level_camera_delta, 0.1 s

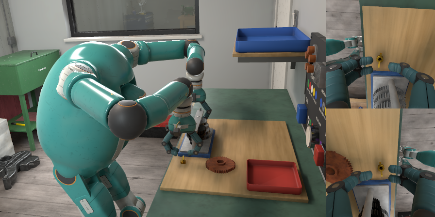R 37 526 989, -1 100 1, -97 -2 23, 32, tips 0 -25 130, 12 23 130, -12 24 131. L 106 527 1289, -2 100 0, 97 2 -23, 30, tips 0 24 129, 12 -23 131, -12 -23 131. Base. Camera 573, -2 34 94, 100 6 0

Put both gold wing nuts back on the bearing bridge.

R501504503500496500499t500501500i500500500m500500500 L500504499500504500499t500500500i500500500m500500500 B500500500
